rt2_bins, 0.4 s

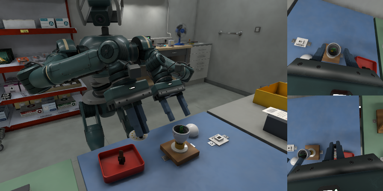R 658 -145 185, 52 8 -85, 17 -98 1, 9. L 601 36 148, 72 -1 -70, -1 -100 1, 58. Base. Camera 964 -322 431, -79 47 -39, 52 86 0

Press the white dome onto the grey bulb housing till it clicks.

0 127 138 127 128 128 128 241 111 157 121 129 128 95 56 128 128 128
